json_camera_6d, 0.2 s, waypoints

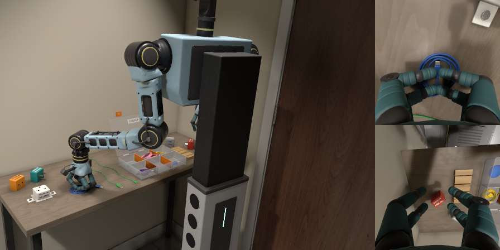R 73 21 1703, -8 94 32, -74 16 -65, 40, tips 19 -28 131, 19 28 131, -19 28 131, -19 -28 131. L -432 266 1304, -8 94 32, -84 -24 48, 1, tips 19 9 107, 19 -9 107, -19 -6 111, -19 4 111. Base. Camera 1465, 8 -94 -33
{"right": {"position": [0.073, 0.021, 1.703], "rotation": [0.666, 0.294, -0.685, -0.741, 0.159, -0.652], "gripper": 0.040, "thumb": [0.019, -0.028, 0.131], "index": [0.019, 0.028, 0.131], "middle": [-0.019, 0.028, 0.131], "ring": [-0.019, -0.028, 0.131]}, "left": {"position": [-0.432, 0.266, 1.304], "rotation": [-0.532, 0.232, -0.814, -0.843, -0.239, 0.482], "gripper": 0.001, "thumb": [0.019, 0.009, 0.107], "index": [0.019, -0.009, 0.107], "middle": [-0.019, -0.006, 0.111], "ring": [-0.019, 0.004, 0.111]}, "base": [0.000, 0.000, 0.000]}

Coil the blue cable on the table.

{"right": {"position": [0.073, 0.021, 1.702], "rotation": [0.667, 0.300, -0.682, -0.740, 0.161, -0.653], "gripper": 0.040, "thumb": [0.019, -0.028, 0.131], "index": [0.019, 0.028, 0.132], "middle": [-0.019, 0.028, 0.131], "ring": [-0.019, -0.028, 0.131]}, "left": {"position": [-0.431, 0.269, 1.303], "rotation": [-0.535, 0.230, -0.813, -0.840, -0.242, 0.485], "gripper": 0.000, "thumb": [0.019, 0.010, 0.107], "index": [0.019, -0.009, 0.106], "middle": [-0.019, -0.005, 0.106], "ring": [-0.019, 0.004, 0.106]}, "base": [0.000, 0.000, 0.000]}
